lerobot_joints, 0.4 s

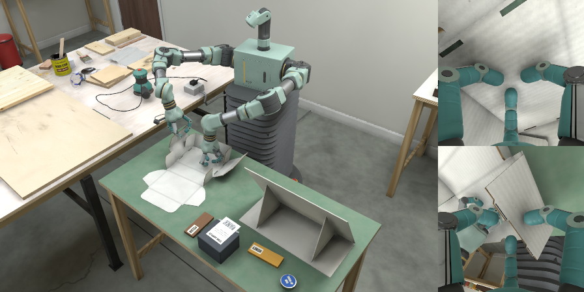R joints 107 36 -111 84 -85 80 -10, 563 -163 125, 1 32 -95, -88 -44 -16, 38, tips 0 -27 133, 24 14 133, -23 13 133. L joints 96 5 -116 75 -100 74 45, 556 -16 -3, 7 -5 -100, 100 -3 7, 24, tips 0 22 129, 16 -10 126, -16 -9 127. Torso joints 282. Base. Camera 1721 837 1236, -65 -44 -62, -53 85 -4
{"right_j1.pos": 106.8, "right_j2.pos": 36.3, "right_j3.pos": -110.8, "right_j4.pos": 84.5, "right_j5.pos": -84.6, "right_j6.pos": 80.1, "right_j7.pos": -10.0, "right_grip.pos": 27, "right_thumb_x.pos": 0.0, "right_thumb_y.pos": -26.7, "right_thumb_z.pos": 132.6, "right_index_x.pos": 24.0, "right_index_y.pos": 13.7, "right_index_z.pos": 133.0, "right_middle_x.pos": -22.8, "right_middle_y.pos": 13.1, "right_middle_z.pos": 132.6, "left_j1.pos": 96.4, "left_j2.pos": 4.9, "left_j3.pos": -116.0, "left_j4.pos": 75.3, "left_j5.pos": -100.5, "left_j6.pos": 74.4, "left_j7.pos": 45.1, "left_grip.pos": 17, "left_thumb_x.pos": 0.0, "left_thumb_y.pos": 22.4, "left_thumb_z.pos": 129.0, "left_index_x.pos": 16.0, "left_index_y.pos": -9.7, "left_index_z.pos": 125.9, "left_middle_x.pos": -16.2, "left_middle_y.pos": -9.4, "left_middle_z.pos": 127.3, "t1.pos": 282.3, "forward.pos": 0.0, "left.pos": 0.0, "turn_left.pos": 0.0}

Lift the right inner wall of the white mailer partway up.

{"right_j1.pos": 104.1, "right_j2.pos": 36.3, "right_j3.pos": -106.6, "right_j4.pos": 84.0, "right_j5.pos": -81.1, "right_j6.pos": 77.3, "right_j7.pos": -9.5, "right_grip.pos": 25, "right_thumb_x.pos": 0.0, "right_thumb_y.pos": -26.7, "right_thumb_z.pos": 132.6, "right_index_x.pos": 21.4, "right_index_y.pos": 12.8, "right_index_z.pos": 132.3, "right_middle_x.pos": -23.2, "right_middle_y.pos": 12.8, "right_middle_z.pos": 132.4, "left_j1.pos": 95.1, "left_j2.pos": 4.8, "left_j3.pos": -116.4, "left_j4.pos": 74.9, "left_j5.pos": -100.9, "left_j6.pos": 73.4, "left_j7.pos": 45.4, "left_grip.pos": 25, "left_thumb_x.pos": 0.0, "left_thumb_y.pos": 25.8, "left_thumb_z.pos": 131.9, "left_index_x.pos": 21.7, "left_index_y.pos": -12.2, "left_index_z.pos": 132.4, "left_middle_x.pos": -22.2, "left_middle_y.pos": -12.1, "left_middle_z.pos": 132.7, "t1.pos": 281.8, "forward.pos": 0.0, "left.pos": 0.0, "turn_left.pos": 0.0}
